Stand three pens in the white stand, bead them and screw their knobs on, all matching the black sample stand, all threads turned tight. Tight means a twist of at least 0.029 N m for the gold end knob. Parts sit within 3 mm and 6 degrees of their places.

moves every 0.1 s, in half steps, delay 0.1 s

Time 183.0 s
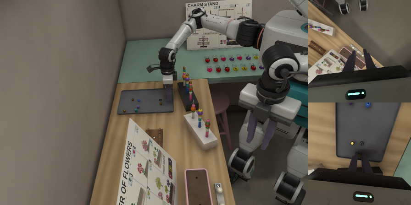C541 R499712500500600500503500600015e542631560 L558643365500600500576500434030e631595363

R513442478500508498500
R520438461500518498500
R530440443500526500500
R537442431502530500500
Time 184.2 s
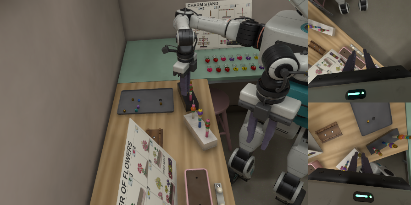C541 R519673464500600501556500583015e519619535 L559643365500600500576500434030e631595363

R522484459498518500500
R515494473500512500500
hold
hold
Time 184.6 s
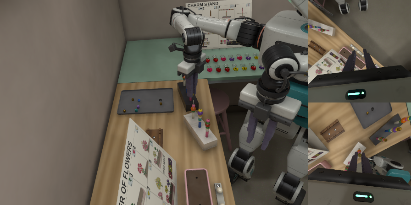C541 R523670456500600501566500575015e517616530 L559643365500600500576500434030e631596363

R500500500498500500500
R500500500
hold
hold
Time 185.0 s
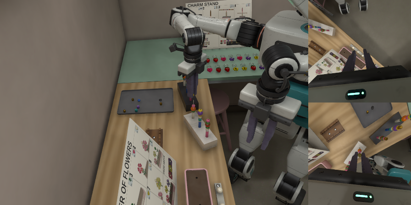C541 R523670456500600500566500575015e517616530 L559643365500600500575500434030e631596363

hold
R506512496
R510522494
R508524496
R502520498
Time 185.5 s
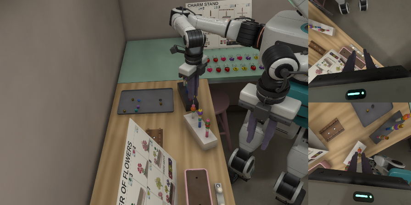C541 R525673455500600500566500575015e516616529 L559643365500600500576500434030e631596363

R500518500
R500520500
R500528500
R500534500
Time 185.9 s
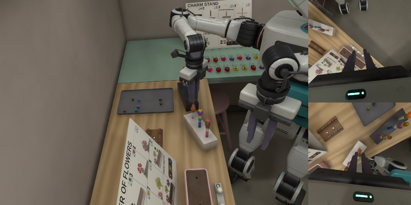C541 R525678455500600500566500575015e516618529 L559643365500600500576500434030e631596363

R500526500
R500514500
R500504500
hold
